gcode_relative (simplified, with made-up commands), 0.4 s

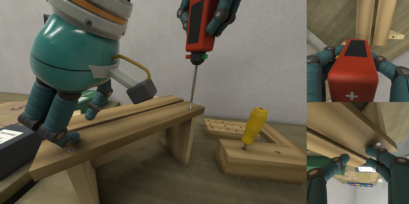R 355 122 972, 24 45 -86, -95 29 -11, 29, tips 0 -24 146, 12 21 146, -12 22 147. L 456 -95 1122, -5 -1 -100, 85 53 -5, 35, tips 0 24 143, 12 -28 146, -12 -28 146. Base. Head 0 22. Camera 201 0 1069, 93 0 -37, 0 -100 0

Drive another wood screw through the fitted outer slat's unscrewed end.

T1 G91 G1 X0.0 Y0.0 Z0.0 A0.0 B0.0 C0.0 S37.2
T1 M100 (index) 0.0 1.2 0.1
T2 G91 G1 X0.0 Y0.3 Z-7.4 A0.0 B0.0 C0.0 S19.9
